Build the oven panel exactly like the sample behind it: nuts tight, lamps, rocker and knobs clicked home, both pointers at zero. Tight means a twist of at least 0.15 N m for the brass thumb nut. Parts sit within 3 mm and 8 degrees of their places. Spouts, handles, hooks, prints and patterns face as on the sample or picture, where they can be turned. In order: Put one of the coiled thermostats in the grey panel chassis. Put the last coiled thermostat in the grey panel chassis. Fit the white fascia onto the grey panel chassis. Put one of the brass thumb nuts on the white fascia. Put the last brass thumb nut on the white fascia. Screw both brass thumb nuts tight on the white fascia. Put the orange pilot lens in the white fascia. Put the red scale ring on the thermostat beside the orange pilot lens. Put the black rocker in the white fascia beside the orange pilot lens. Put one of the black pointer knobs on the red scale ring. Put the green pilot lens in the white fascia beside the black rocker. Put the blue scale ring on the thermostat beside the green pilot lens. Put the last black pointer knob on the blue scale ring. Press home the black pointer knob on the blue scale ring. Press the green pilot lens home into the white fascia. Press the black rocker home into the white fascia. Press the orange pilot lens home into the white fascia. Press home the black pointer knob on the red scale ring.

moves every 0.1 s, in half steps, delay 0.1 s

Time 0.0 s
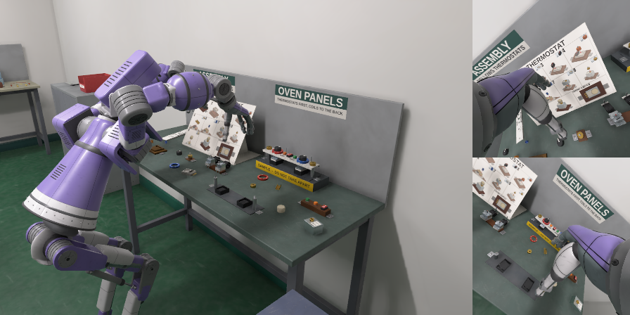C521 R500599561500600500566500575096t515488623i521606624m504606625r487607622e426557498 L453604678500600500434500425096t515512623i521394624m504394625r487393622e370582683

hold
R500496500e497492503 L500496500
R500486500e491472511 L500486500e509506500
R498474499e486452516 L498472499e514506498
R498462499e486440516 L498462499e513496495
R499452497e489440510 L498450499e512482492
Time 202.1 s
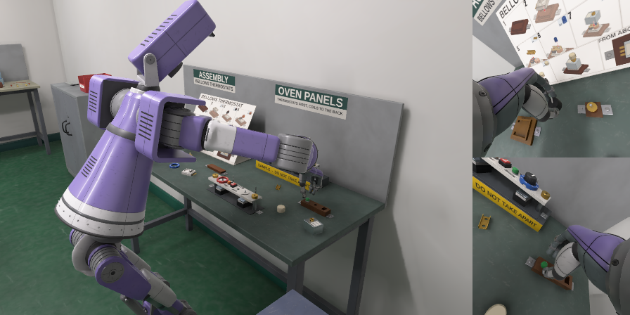C521 R569656553500600500576500564030t515524624i523569626m507569625r490540566e537582467 L429646684500600500463500407022t515471624i524434625m506434625r490459557e362572622

R500500500 L553498403498510499500
L552502401498510499500
L552502401498510499500
L555502400499512502500e523502513
L553502403499512502500e535504516
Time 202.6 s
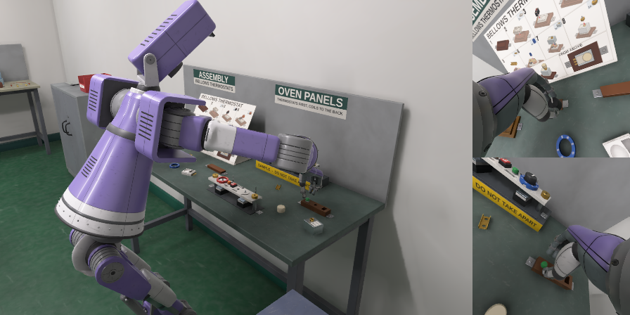C521 R569656553500600500576500564030t515524624i523569626m507569625r490540566e537582467 L443645660500600500455500411022t515471624i524434625m506434625r490458556e361572621

L555500400500512500500e538506518
L552502401498510499500
L552500401498510499500
L552500401500510500500
L553502399500512500500
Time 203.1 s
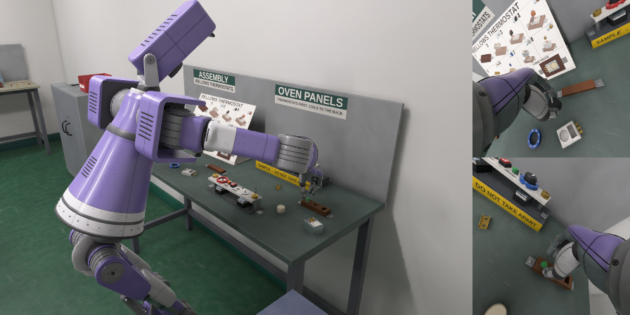C521 R569656553500600500577500564030t515524624i523569626m507569625r490540566e537582467 L457645635500600500447500415022t515471624i524434625m506434625r490458556e372574626

L554502402499512502500e585518517
L553500403499510502500e590516515
L554500402500510500500e600520509
L552502401498510499500e601526500
L552502403498512499500e604526490
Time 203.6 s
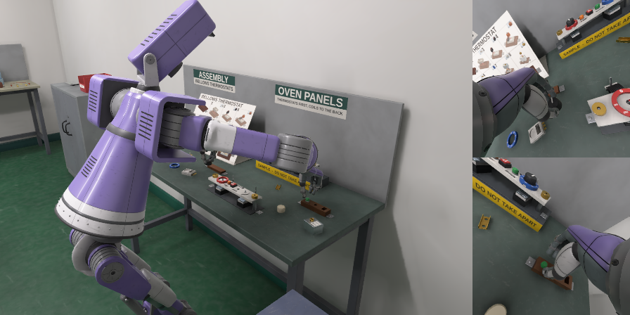C521 R569656553500600500577500564030t515524624i523569626m507569625r490540566e537582467 L470645612500600500439500420022t515471624i524434625m506434625r490458556e394580630

L552500403500512500500t503482494i498510497r500499499e607526483
L549500408500510500500e604526475
L540502422499508502500e587522474
L529500447500506500500e558514478
L518500466e537508486
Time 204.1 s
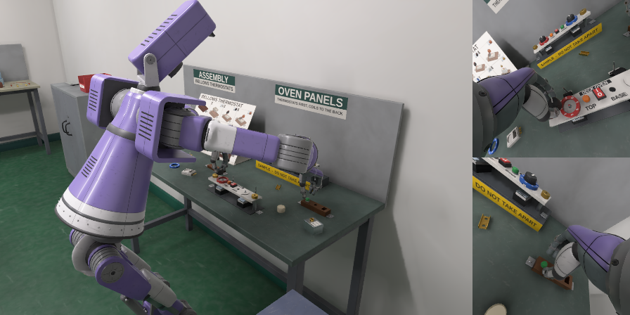C521 R569656553500600500577500564030t515524624i523569626m507569625r490540566e537582467 L483645588500600500432500426022t516471624i523434625m506434625r490457555e419586626

L508500484
L503500495
L502500501
L500502500
L500502500
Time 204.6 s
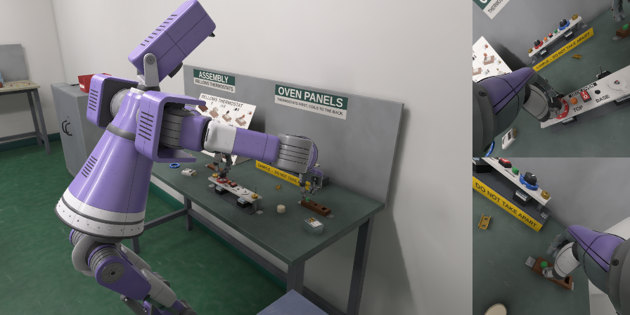C521 R569656553500600500576500564030t515524624i523569626m507569625r490540566e537582467 L486645582500600500431500428022t516471624i523434625m506434625r490457555e425587624

hold
hold
L500508500499500502500
L502514501
L500516500
L500512500
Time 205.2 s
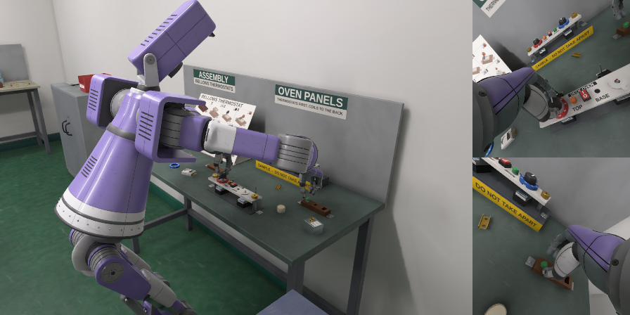C521 R569656553500600500576500564030t515524624i523569626m507569625r490540566e537582467 L486647582499600500431499428022t516471624i523434625m506434625r490457555e425588624

L500510500
L500508500
L500506500
L500504500
hold
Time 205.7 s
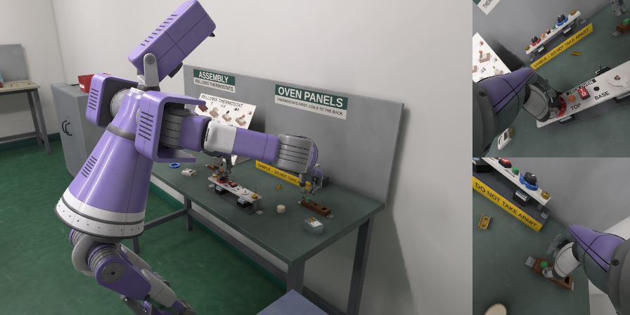C521 R569656553500600500576500564030t515524624i523569626m507569625r490540566e537582467 L486649582499600500431499428022t516471624i523434625m506434625r490457555e424590624

hold
R500506500 Lt501487496i499508498m501506498
R500514500 Lt500495499i500503499m500502499
R500520500 Lt500501500i500499500m500499500
R500524500 Lt500501500i500498500
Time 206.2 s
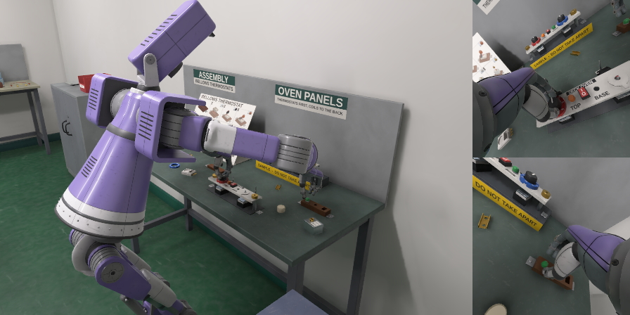C521 R569657553500600500576500564030t515524624i523569626m507569625r490540566e537582468 L486650582499600500431499428023t515472624i523434625m506434625r490457555e424590623

R500520500 Lt500501500i500498500m500498500
R500514500 Lt500502500i500498500m500498500
R500508500 Lt500504500i500497500m500496500
hold
Li500498500m500497500r500502504
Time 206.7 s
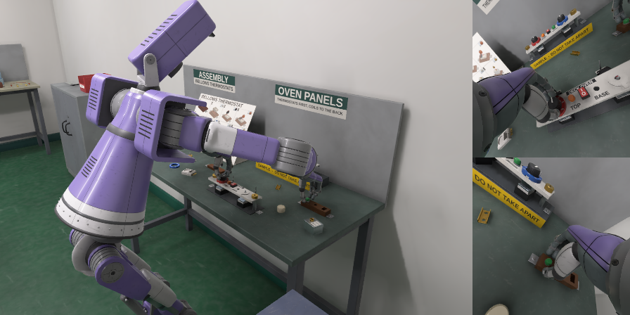C521 R569661553500600500576500564030t515524624i523569626m507569625r490540566e536585469 L486650582499600500431499428028t515474624i524431625m506432625r490457555e424590623

Lt500502500r500501505
Li500499500r500500506
Lr500501506
Rt500503500i500496500m500497500 Lr500501505
Rt500505500i500494500m500495500 Lr500502504
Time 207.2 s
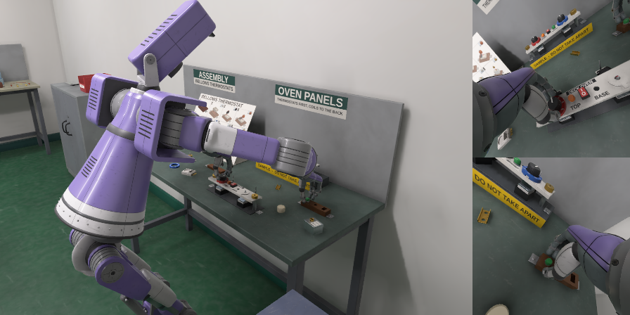C521 R569661553500600500576500564030t515524624i523569626m507569625r490540566e536585469 L486650582499600500431499428035t515478624i524428625m506428625r490458562e424590623

Rt500505500i500494500m500495500
Rt500505500i500494500m500495500
Rt500505500i500494500m499500500
Rt500504500i500498499m500502500
Rt500505500i500499499
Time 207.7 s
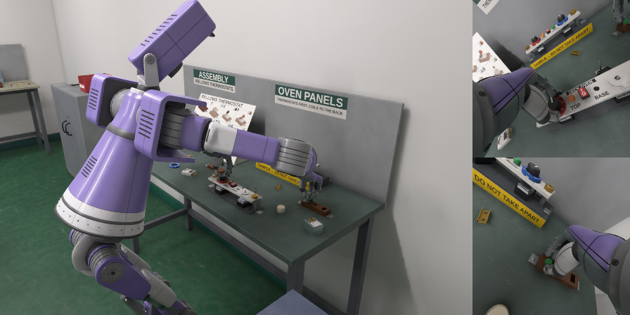C521 R569661553500600500577500564018t515531625i524563626m506563625r490540566e536585469 L486650582499600500431499428035t515478624i524428625m506428625r490460566e424590623

Rt500505500
Rt500502499i500496499m500499499
Rt501506498i499494499m500496499r500501498
Rr500500497
Rt501506498
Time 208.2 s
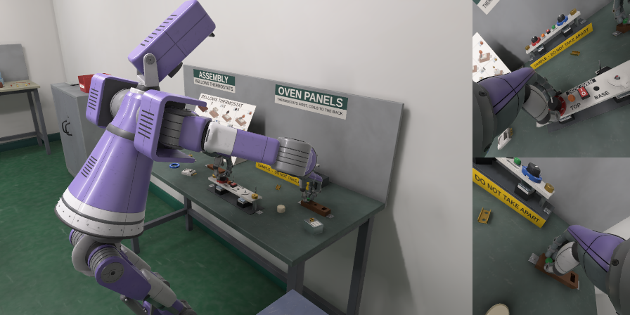C521 R569661553500600500576500564013t515534624i524560625m506565625r490540566e536585468 L486650582499600500431499428035t515478624i524428625m506428625r490460566e424590623

Rt501506498i500496499m500498500r500500497
R500492500r500500497 L500492500
R500478500t500503499i500497499m499500500 L498484504502502501500
R497448501r500501498 L491472516502510501500
R488426503500502500500t501502500e504462486 L479466530500520500500
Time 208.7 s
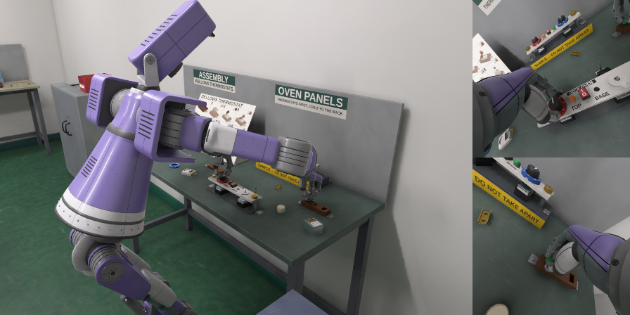C521 R569660553500600500576500564010t515536623i524560625m506561625r490540561e536584468 L486649582499600500431499428035t515478624i524428625m506428625r490460566e424589624

R464412507500504500500 L470470546500528500500
R438420511500506500500 L463482556500534500500
R412446514500510500500t502504499i499497499m501499500r500500499 L460492559498536499500
R396470516501512498500t502505499i499496499r500501499 L462492559498536499500e384460513
R386490518501512498500t502506498r500501498 L462494559500536500500
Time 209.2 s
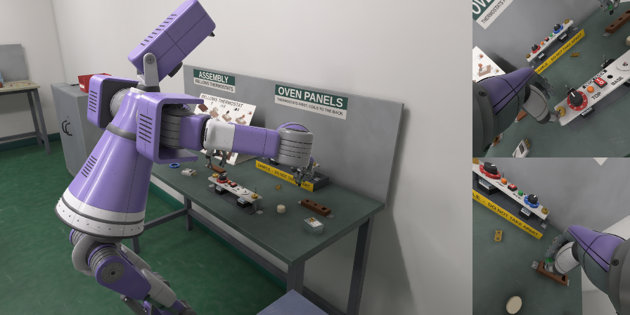C521 R558641555501600500579499561010t515535624i524559625m506562624r490541560e537577465 L479642593499600501415500447035t515478624i524428625m506428625r490460566e403580630

R386498518501512498500t502507498i499495498m500498499r500501498e506510545 L462496558500536500500
R385500520501514498500t502508498i499494498r500501498e505512560 L460496559500538500500
R385500520501514498500t502508498i499493498m500497499r500501498e502518572 L462494559498538499500
R385502520500512500500e497526582 L462494559498536499500
R386504518500512500500t502509497i499493498m500497499e491530591 L462496558500536500500
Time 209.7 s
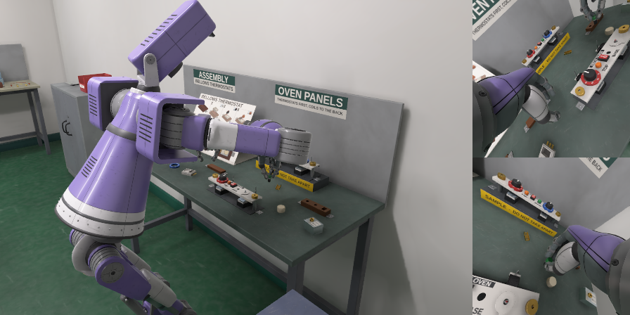C521 R528639559503600502586496551009t515536624i524559625m506561624r490543557e538580477 L468641608499600500403499478035t515478624i524428625m506428625r490460566e377572628

R390504518500512500500t502510497i498492498e483534598 L464496554500534500500
R402506516501510498500e477534593 L468494549500532500500
R433520511498508499500 L477498536500524500500
R467530505t502508498i499493498 L486496525500516500500
R491526500t502507498i499494498m500498500 L492500512
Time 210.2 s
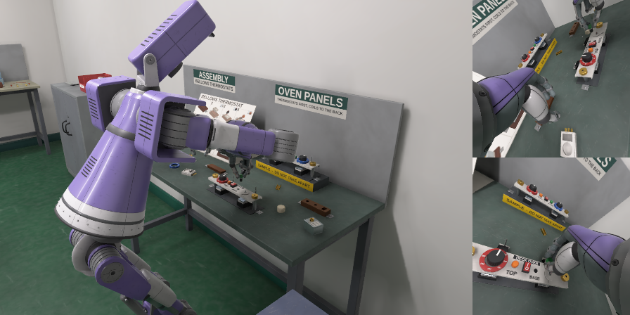C521 R504640562504600503590495543008t515537624i524559626m507560624r490543556e533588499 L460640620500600500400500503035t515478624i524428625m506428625r490460566e365570623

R500514500t502506498 L497500505500504500500
R500506500m500499500
R500504500
R500502500
hold
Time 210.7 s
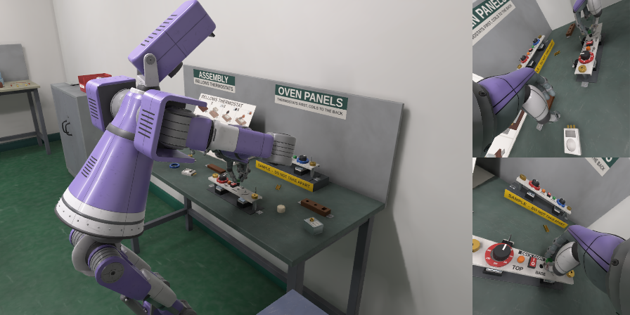C521 R502645563504600502591496542009t515536624i524558626m507560625r490543556e532591500 L459640623500600500400500509035t515478624i524428625m506428625r490460566e364570623

hold
R499510502502500496500
R498518504501500494500
R497520501
R500516500
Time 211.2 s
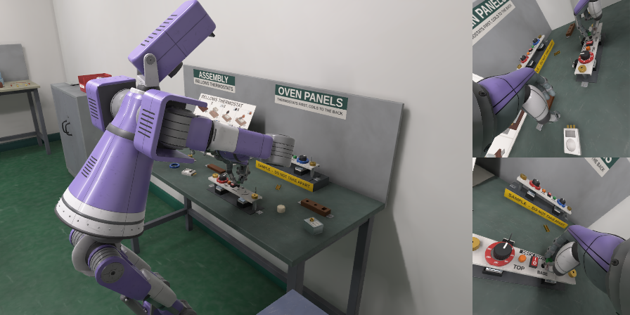C521 R502647563506600502591494542009t515536624i524558626m507560625r490543556e531592501 L459640622500600500400500509035t515478624i524428625m506428625r490460566e364570623

R500514500
R500512500
R500508500
Rt503507498
hold
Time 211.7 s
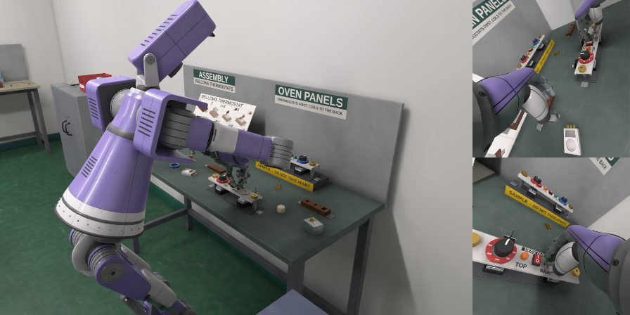C521 R502650563507600502590493542009t515536624i524558626m507560625r490543556e531594501 L459640622500600500400500509035t515478624i524428625m506428625r490460566e364570623

hold
R500504500
R500508500
R500510500
R500510500
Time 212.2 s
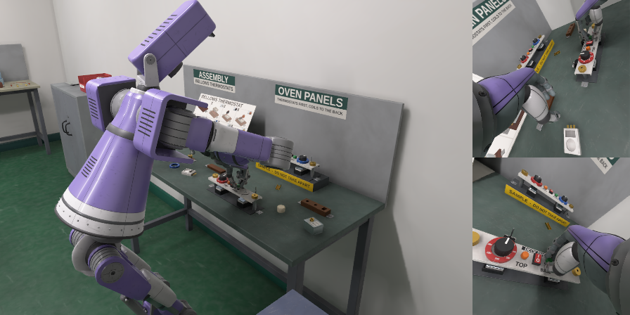C521 R502651563506600502591493542009t515536624i524558626m507560625r490543556e531595501 L459640622500600500400500509035t515478624i524428625m506428625r490460566e364570623

R500508500
R500506500
hold
L500500500
Rt503509498i499493497m499498499
